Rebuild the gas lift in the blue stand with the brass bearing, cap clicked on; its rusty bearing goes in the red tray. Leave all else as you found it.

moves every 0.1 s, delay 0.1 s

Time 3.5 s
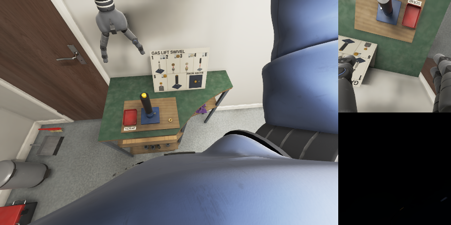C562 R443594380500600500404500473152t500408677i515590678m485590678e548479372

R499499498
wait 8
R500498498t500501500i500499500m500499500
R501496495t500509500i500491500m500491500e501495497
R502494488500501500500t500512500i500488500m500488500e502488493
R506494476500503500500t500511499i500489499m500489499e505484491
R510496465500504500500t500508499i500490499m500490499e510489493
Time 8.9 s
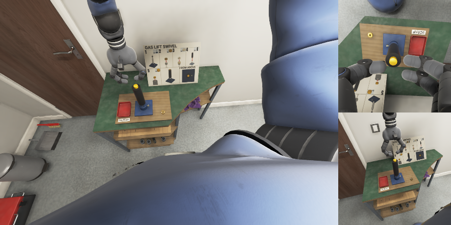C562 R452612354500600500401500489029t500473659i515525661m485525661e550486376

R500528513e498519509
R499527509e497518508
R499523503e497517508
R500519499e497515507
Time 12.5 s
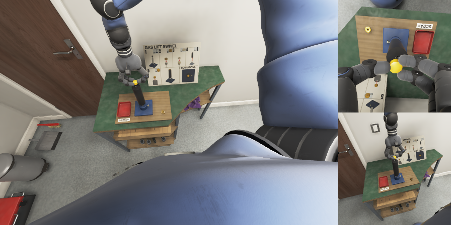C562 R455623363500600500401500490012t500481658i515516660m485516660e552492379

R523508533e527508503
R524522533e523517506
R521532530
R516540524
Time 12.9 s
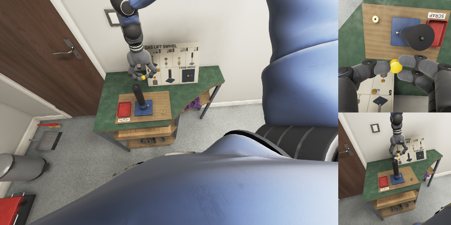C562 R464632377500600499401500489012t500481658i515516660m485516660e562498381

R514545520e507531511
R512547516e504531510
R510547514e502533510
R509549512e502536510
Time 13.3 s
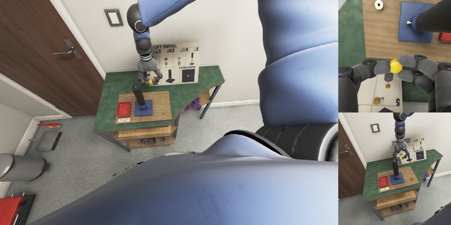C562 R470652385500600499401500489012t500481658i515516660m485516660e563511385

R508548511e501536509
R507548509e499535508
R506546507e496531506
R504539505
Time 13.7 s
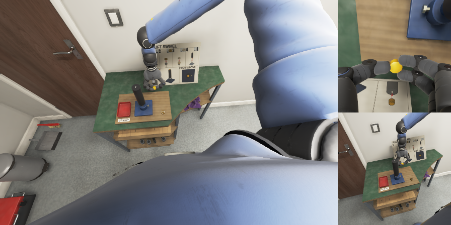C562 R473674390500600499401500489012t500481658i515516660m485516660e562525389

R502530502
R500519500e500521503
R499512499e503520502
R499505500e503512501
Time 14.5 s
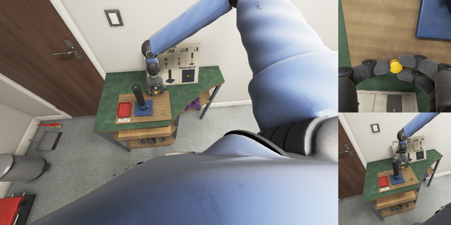C562 R474685391500600500401500489012t500481658i515516660m485516660e562536390

R499509499e503518501
R500512499e504521501
R500510498e506519501
R499504499e504512500
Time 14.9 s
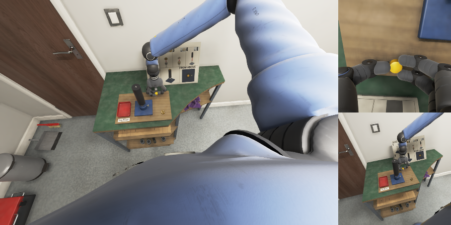C562 R474690391500600500401500489012t500481658i515516660m485516660e564543390

hold
hold
hold
hold
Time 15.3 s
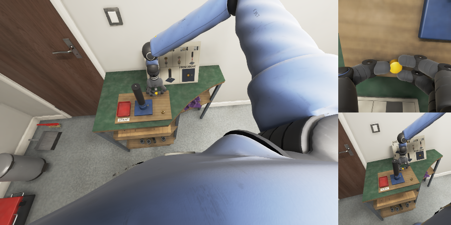C562 R474688391500600500401500489012t500481657i515516660m485516659e564542391

hold
R500498499t500505498i500494497m500494497
Rt500499500i500499500m500499500
Rt500498500i500501500m500501500
Rt500498500i500503500m500503500
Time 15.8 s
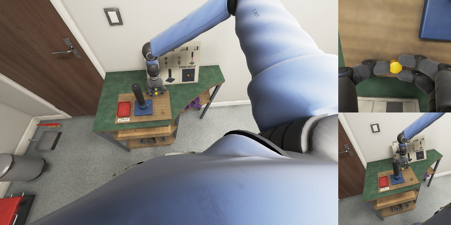C562 R474688391500600500401500489014t500480658i515516660m485516660e564542390

Rt500497500i500504500m500504500
R499497499t500493501i500510500m500510500
R499493499t500485502i500517500m500517500
R499487499i500515502m500515502
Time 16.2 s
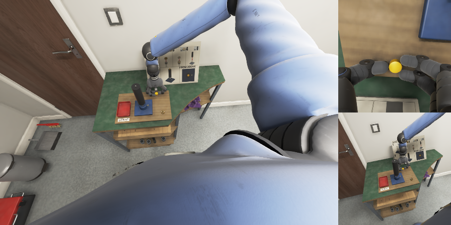C562 R474688391500600500401500489027t500474658i515523660m485523660e565542390

R499475498
R498463496t500497501e507479498
R496454494e506472497
R494450491500500500500e505470496
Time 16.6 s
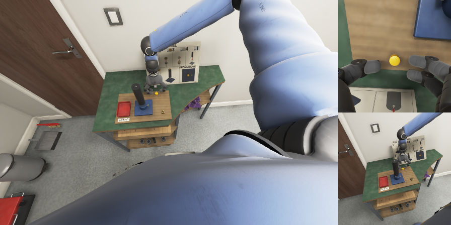C562 R473676390500600500401500489050t500463660i515535662m485535662e567533389

R493448489e503468494
R492448488e503468494
R490449486499500500500e502470494
R489448486e500469493
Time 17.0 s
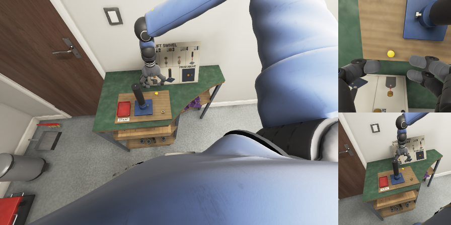C562 R470651385499600501401499489050t500463660i515535662m485535662e569518387

R488451483499500500500e499472493
R486451480e497474493
R484454477e492474493
R481459473499500500500e488476493
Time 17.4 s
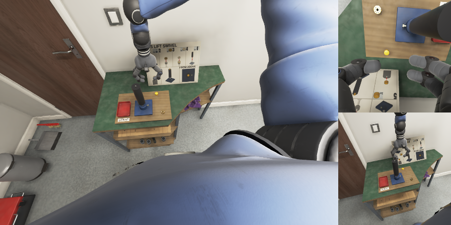C562 R465632378498600500401498489050t500463660i515535662m485535662e567505383

R477468468
R475478465
R477490468
R482501474500499501500
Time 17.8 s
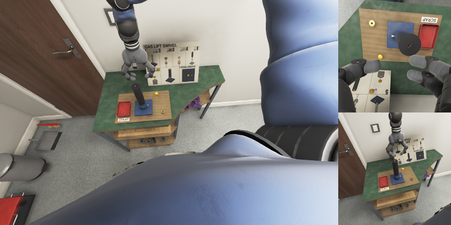C562 R456620365498600500401498490050t500463660i515535662m485535662e557499382

R490507484
R496507493
R498504497
R499501498
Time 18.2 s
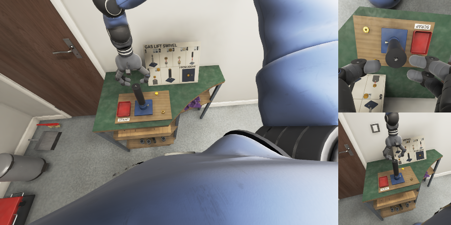C562 R453623360497600500401497489050t500463660i515535662m485535662e554501383

hold
hold
R499505499e500503501
R499512499
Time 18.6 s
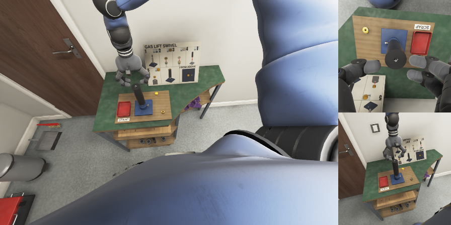C562 R453624360497600500401497489050t500463660i515535662m485535662e554501383

R499519498
R499522498
R499518498
R499511498
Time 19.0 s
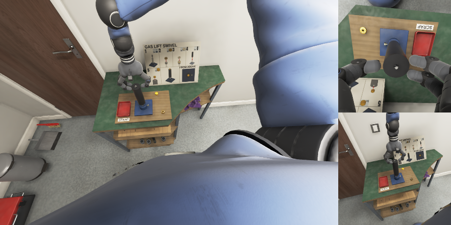C562 R453633359497600500401497489050t500463660i515535662m485535662e552507385

R499505498
hold
hold
hold
Rt500506498i500495498m500495498
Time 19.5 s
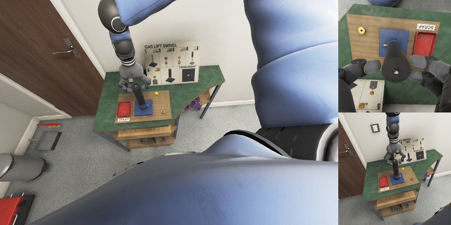C562 R452635359497600500401497489050t500463660i515535662m485535662e552509385

hold
hold
Rt500500499i500500499m500497499
Rt500505497i500495497m500493497
Rt500510495i500491496m500489496
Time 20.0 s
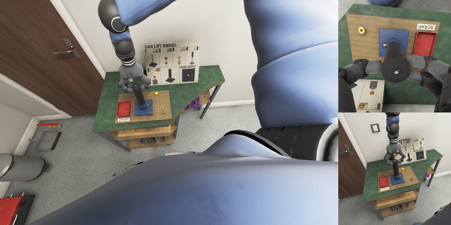C562 R452635359497600500401497489044t500467659i515533660m485532661e552509385

R500495499t500512494i500490496m500488495
R499488499t500514495i500489497m500487496e504492498
R499478499m500487496e504485495
R499466498i500489497e508479493
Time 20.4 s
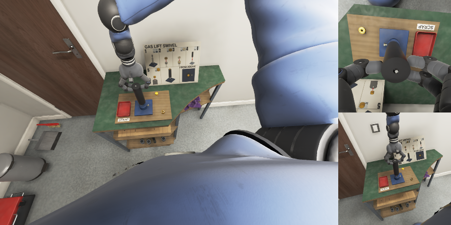C562 R452632359497600500401497489040t500468658i515531659m485530660e552505384

R500456498e511476491
R499452499m500487495e511474490
R499452499e510474489
R499453499e510475489
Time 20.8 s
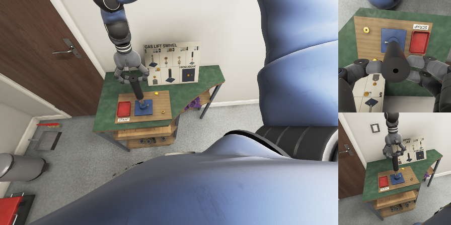C562 R452614359496600500401497489040t500468658i515531660m485530660e557493379

R499454499e508467484
R499456498e505458478
R501461500e508466481
R506470505e513481488
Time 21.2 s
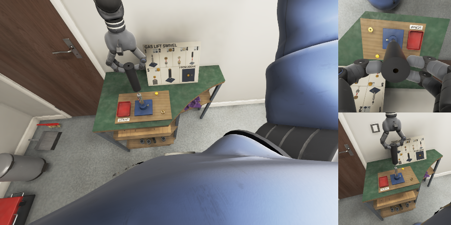C562 R453595359497600500401497489040t500468658i515531660m485530660e560478371

R517482514e522494494
R529494524e532502498
R536506530e536510501
R536516530e535516504
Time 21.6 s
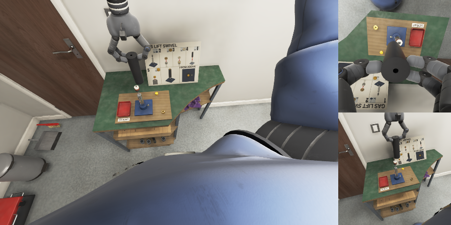C562 R462590368497600500401497489040t500468658i515531660m485530660e573477370

R533526527e529521506
R528534524e524524508
R524539520e519525509
R521540516
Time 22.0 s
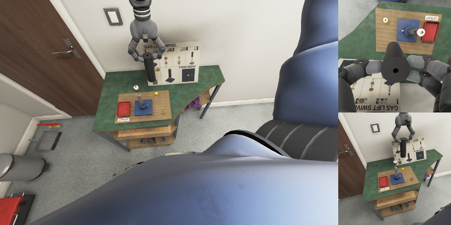C562 R475603380497600499401497489040t500468658i515531660m485530660e583487373

R518542514e515536513
R516545512
R514548512
R513549511
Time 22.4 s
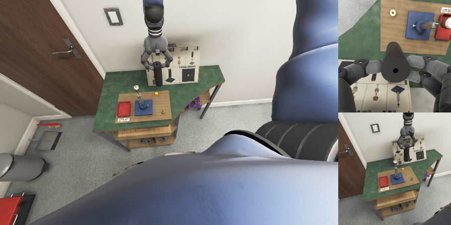C562 R483623386497600499401497489040t500468658i515531660m485530660e588502378

R512548509e505532509
R509544506e503528508
R506538504e501526507
R503529501e500520505
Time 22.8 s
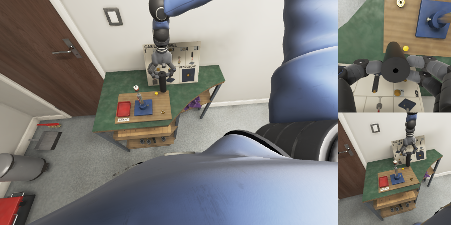C562 R488645391497600499401497489040t500468658i515531660m485530660e588514382

R501520500
R499512499
R499506498
R499501499
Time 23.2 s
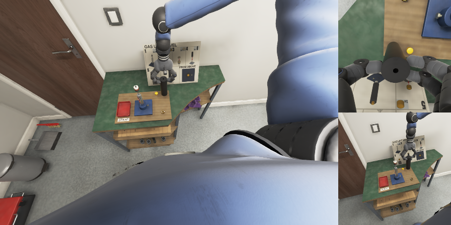C562 R489653391497600500401497489040t500468658i515531660m485530660e588518383

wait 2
R499499499t500512495i500491497m500489495
Rt500505498i500496499m500495498
Rt500499500i500501500m500501500
Rt500498500i500502500m500502500
Rt500497500i500503500m500503500
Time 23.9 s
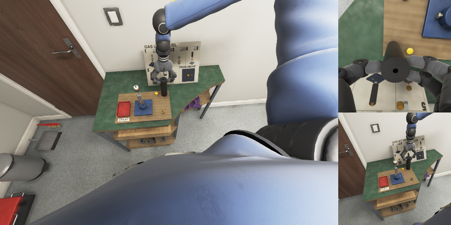C562 R489654391497600500401497489044t500466658i515532660m485531660e588519383

Rt500497502i500504502m500504500
Rt500497502
Rm500503501
hold
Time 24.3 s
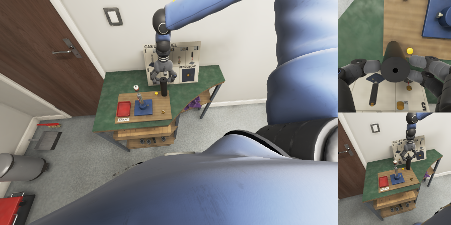C562 R489654391497600500401497489051t500463660i515536662m485535661e588519383

R500494498t500501500
R500487498m500500501
R498475498
R497465497e503480494
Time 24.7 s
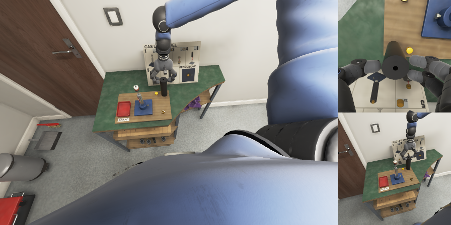C562 R489648391497600500401497489050t500463660i515536662m485536662e589516382

R490459491e496475494
R480456483500501499500e487474496
R471459476e478476498
R466463472e471479499
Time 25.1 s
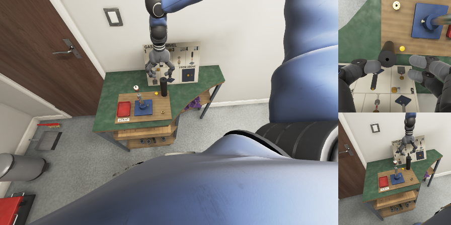C562 R481631385497600501401497490050t500463660i515536662m485536662e584504380

R463470469499499498500e465481500
R461477466e461486501
R459484465500500499500e459491502
R459491465e458496503
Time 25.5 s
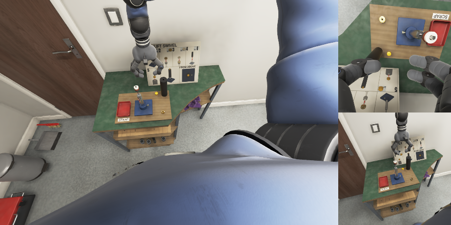C562 R465621371499600501401499489050t500463660i515536662m485536662e567496380

R463498468e460500503
R470503474499500499500e466503503
R481506483e478506503
R490507491e490508503
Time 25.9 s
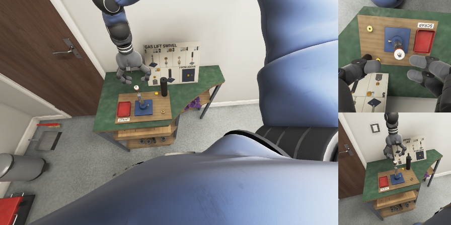C562 R453622360501600500401501489050t500463660i515536662m485536662e551496381

R497505496e499505502
Re502504502
hold
hold
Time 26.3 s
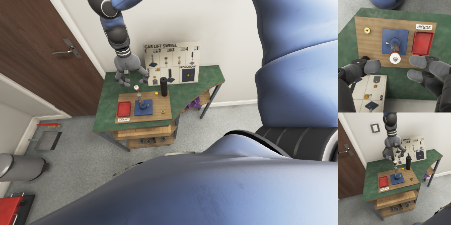C562 R452624360500600500401500489050t500463660i515536662m485536662e550498381

R498504499t500502498i500497498m500497498
R499508499t500505498i500490498m500490498
R499513499i500495499m500495499
R500515498i500495500m500495500
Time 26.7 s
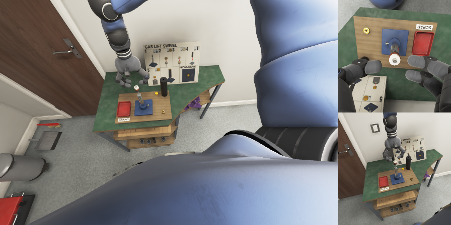C562 R452627360500600500401500489040t500467658i515529660m485529660e549500382

R500513498t500504500i500496500m500496500
R499508498t500503500i500499499m500498499
R499503499t500506498i500497498m500497498
Rt500499500i500499500m500499500
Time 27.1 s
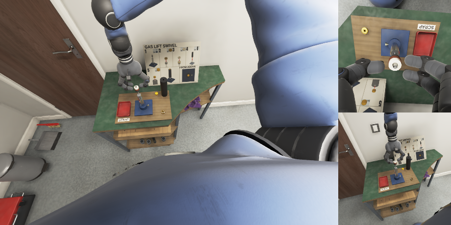C562 R452632360500600500401500489033t500471658i515527659m485526660e549503383

Rt500502499i500496499m500496499
Rt500500501i500500501m500500501
R499499498t500502500i500499500m500499500
Rt500504501i500496501m500496501
Rt500504501
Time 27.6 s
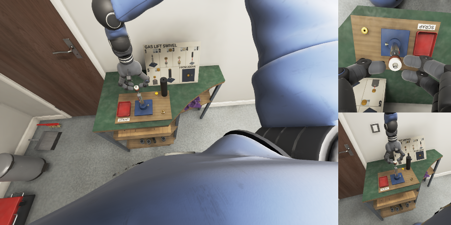C562 R452632359500600500401500489029t500473658i515525660m485524660e549504383

R499498498t500504500i500495500m500495500
Rt500504500i500495500m500495500
Ri500495500m500495500
Rt500503500i500495500m500495500
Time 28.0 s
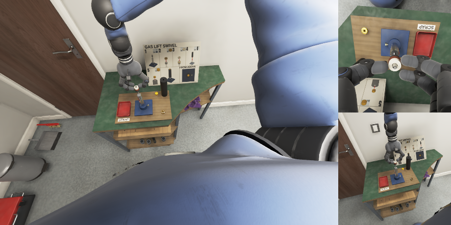C562 R452631359500600500401500489018t500478658i515519660m485518660e549503383

Rt500504500i500495500m500495500
Rt500504500i500495500m500495500
Rt500501499i500499499m500498499
Rt500504497i500496497m500496497
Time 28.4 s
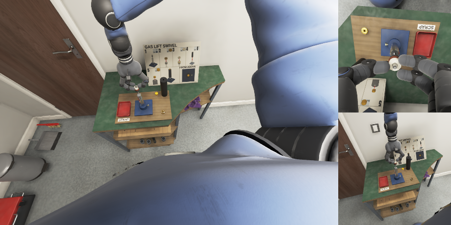C562 R452631359500600500401500489013t500480659i515515661m485515661e549503383

Rt500507495i500494495m500494495
Rt500508496i500493496m500493496
Rt500509496i500492496m500492496
hold
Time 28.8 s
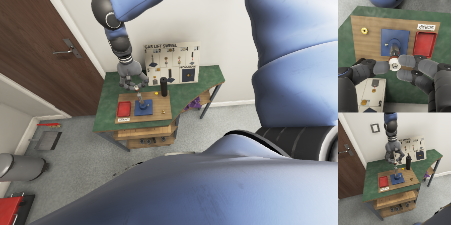C562 R452631359500600500401500489013t500480658i515515660m485515660e549503383

hold
R499494498
R500488498e504492497
R502481499e507487495
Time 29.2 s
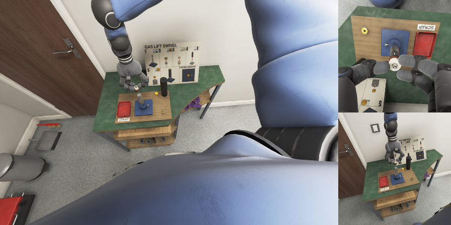C562 R452630359500600500401500489013t500480659i515515660m485515660e549501382

R506479500
R518485502
R531495505
R540510507e540508501
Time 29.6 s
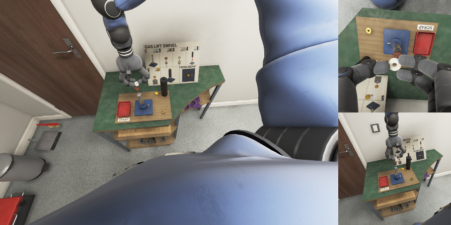C562 R458623360500600500401500489013t500480659i515515660m485515660e559498382

R542523507e539515503
R536534505e531524506
R529540504e524529507
R524545503e517531507
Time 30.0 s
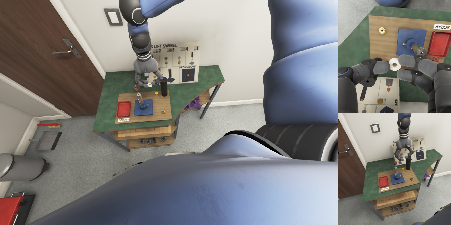C562 R474635364500600500401500489013t500480659i515515660m485515660e572507383

R520547502
R518548502
R516549501e510537507
R514550501e508536506
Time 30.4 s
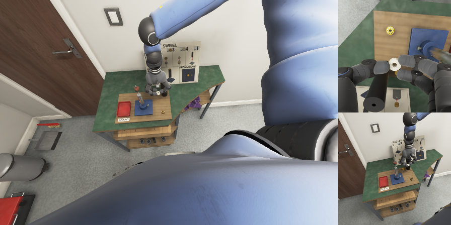C562 R483656365500600499401500489013t500480659i515515660m485515660e576522387

R513549501e507536505
R510545501e506534504
R507540500e503532503
R504532500e501526502
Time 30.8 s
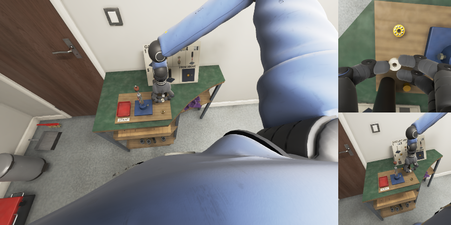C562 R489677366501600499401500489013t500480659i515515660m485515660e577536389

R501522499e500518502
R500514499
R500509499
R500505498
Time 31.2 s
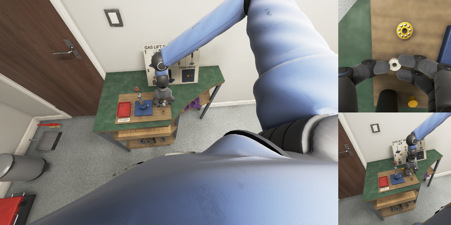C562 R489688366500600499401500489013t500480659i515515660m485515660e576543389

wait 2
R499500499t500505498i500496498m500496498
Rt500501500i500499500m500499500
Rt500498500i500502500m500502500
R500498499t500497500i500503500m500503500
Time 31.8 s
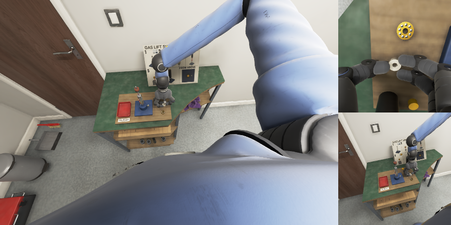C562 R489689366500600500401500489014t500480658i515516660m485515661e576543389

R500494499t500495500i500505500m500505500
R499486499t500495500i500507500m500508500
R497474498t500498500m500506500
R495462498e503476497
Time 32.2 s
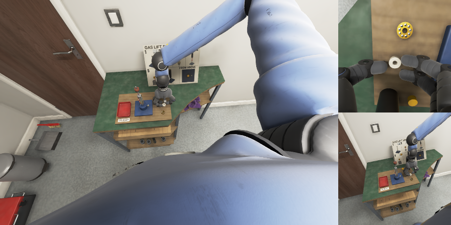C562 R489683366500600500401500489026t500474658i515522660m485523661e577540389

R492453498e501468496
R489449496e500465496
R487448496e497464495
R486449497e496465494
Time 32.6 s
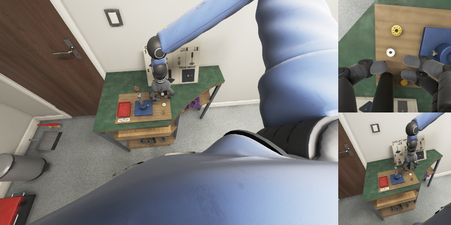C562 R485662365500600500401500489027t500475658i515524660m485524661e577524387

R486449497
R485447497
R483449496e493467492
R480451496
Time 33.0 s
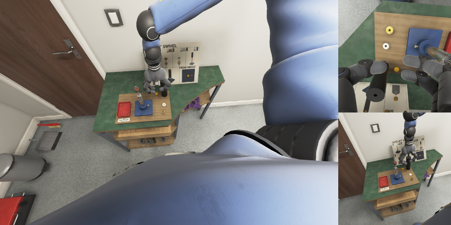C562 R478637364500600500401500489027t500475658i515524660m485524661e575509384

R473454494
R467460493
R461471493e467482497
R457482492e462489499
